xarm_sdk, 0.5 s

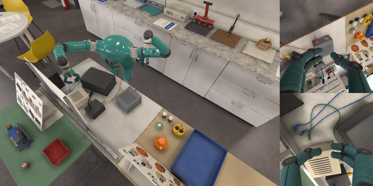R 585 -194 1001, 0 1 -100, -70 71 1, 20, tips 0 -19 129, 12 18 130, -12 18 130. L 399 379 1157, 48 0 -88, 69 62 37, 19, tips 0 19 145, 12 -18 146, -12 -17 146. Base. Camera 1229 518 1931, -58 -11 -81, -23 97 3
right.set_servo_cartesian([585.4, -194.1, 1000.5, 179.4, 0.3, -135.2])
right.set_gripper_position(135)
right.move_thumb(0.0, -19.2, 129.4)
right.move_index(11.5, 17.9, 130.5)
right.move_middle(-11.5, 17.8, 130.3)
left.set_servo_cartesian([399.1, 379.4, 1156.9, 157.0, 17.2, 124.7])
left.set_gripper_position(131)
left.move_thumb(0.0, 19.0, 145.2)
left.move_index(11.5, -17.7, 146.3)
left.move_middle(-11.5, -17.4, 146.2)
base.move(0.0, 0.0, 0.0)

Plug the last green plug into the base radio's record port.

right.set_servo_cartesian([644.5, -241.3, 953.1, 180.1, 0.2, -127.5])
right.set_gripper_position(134)
right.move_thumb(0.0, -19.8, 130.3)
right.move_index(11.5, 18.3, 130.2)
right.move_middle(-11.5, 17.7, 130.4)
left.set_servo_cartesian([399.2, 379.5, 1156.8, 157.0, 17.2, 124.7])
left.move_thumb(0.0, 19.0, 145.0)
left.move_index(11.5, -17.4, 146.2)
left.move_middle(-11.5, -17.5, 146.2)
base.move(0.1, 0.1, 0.0)
